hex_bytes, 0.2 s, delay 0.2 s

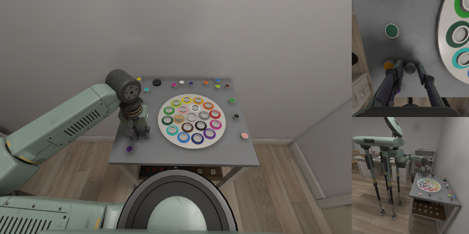R -137 498 292, 0 100 0, 100 0 -2, 36. Base. Head 1 53. Camera 1325, 0 80 60, 100 0 0

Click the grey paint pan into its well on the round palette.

800800800800800800FFF800800800800800
